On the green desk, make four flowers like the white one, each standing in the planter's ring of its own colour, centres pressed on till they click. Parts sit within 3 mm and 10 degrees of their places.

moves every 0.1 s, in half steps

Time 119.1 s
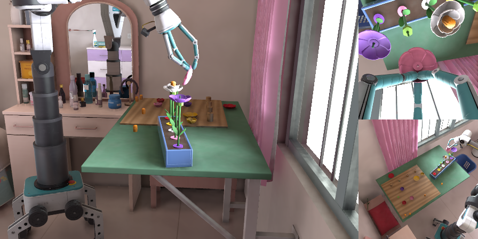C517 R507539537546588513558458570003t500493699i505501699m490505699e382481528

R443474436572596519500
R441478438572596523500
R441480438572596525500
R440484442572594527500
R442490444570594529500
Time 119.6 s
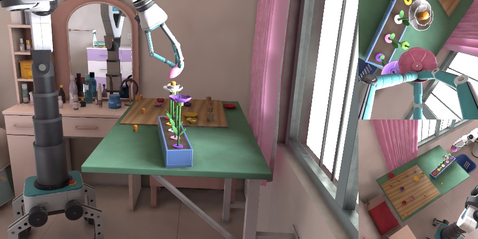C517 R497535525546585526588453498003t500493699i505501699m490505699e373482526

R440496446570592531500e473506494
R440502448571592535500e480508495
R440510450571590537500
R438518454571590541500
R439532462569588543500
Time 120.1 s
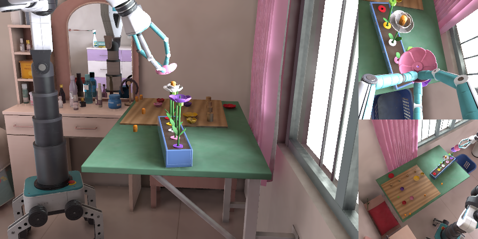C517 R486537516546581537573491432003t500493699i505501699m490505699e366482525

R438548473567584543500
R443566490557572538500
R452576506546556531500
R465572517530536522500
R477560520517520513500
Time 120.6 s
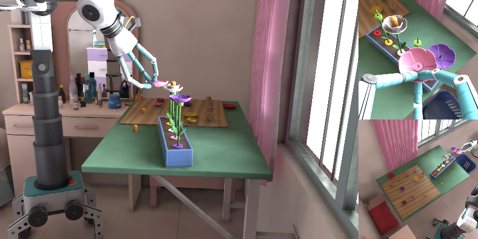C517 R476549515545577545537530412003t500493699i505501699m490505699e361482525

R487538517508510505500e502510498
Re506510500
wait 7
R498498504
hold
hold
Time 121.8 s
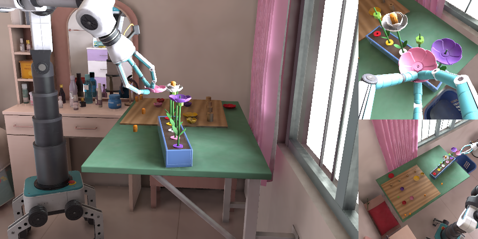C517 R475553517545576546534533412003t500493699i505501699m490505699e359483525

R515498519
R535498536500500498500
R561498560500500496500
R578500574500500494500
R580500578500500494500
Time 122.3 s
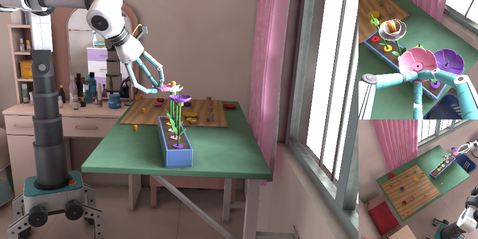C517 R483554523546576546535532412003t500493699i505501699m490505699e363483525

R571502571500500494500i493498497m506496498
R550506552
R528510532
R511512517
R503512508m507496498
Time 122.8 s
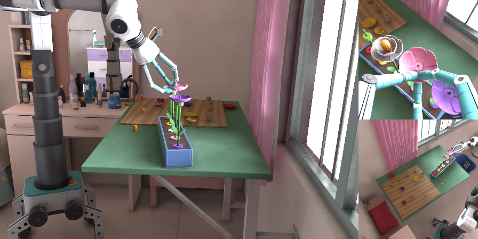C517 R493555533548575546536531412003t500493699i505501699m490505700e370482526

R498510504
hold
hold
Ri495498498m508496497
hold
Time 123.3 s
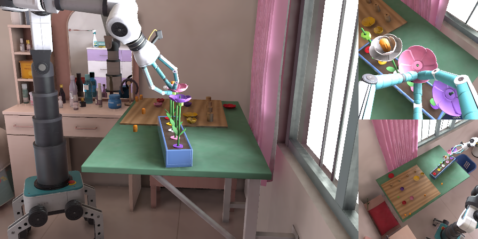C517 R493557533548575546536531412003t500493699i505501699m489505700e370482526

hold
R498482502i494498498
R494470498
R479470486e488508499
R462478471500500502500
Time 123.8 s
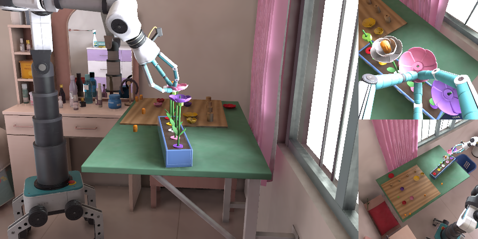C517 R493554532548575546536531412003t500493699i505501699m490505700e369482525

R447488456
R438494446500500504500
R434496443
R434496443500500504500
R440496450500500504500
